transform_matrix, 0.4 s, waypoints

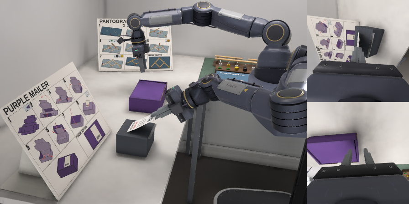R 624 -292 123, -21 2 -98, -9 -100 0, 36. L 536 215 136, 81 -13 -57, -57 9 -82, 0. Base. Camera 495 1274 677, 4 -91 -42, -100 -7 4
right matrix: 0.974 -0.092 -0.206 0.624 -0.091 -0.996 0.015 -0.292 -0.207 0.004 -0.978 0.123; gripper: 0.036
left matrix: -0.158 -0.567 0.808 0.536 -0.987 0.090 -0.130 0.215 0.001 -0.819 -0.574 0.136; gripper: 0.000
base: 0.000 0.000 0.000

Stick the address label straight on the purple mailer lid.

right matrix: 0.974 -0.092 -0.206 0.623 -0.091 -0.996 0.015 -0.292 -0.207 0.004 -0.978 0.123
left matrix: -0.159 -0.567 0.809 0.537 -0.987 0.091 -0.130 0.215 0.000 -0.819 -0.574 0.174
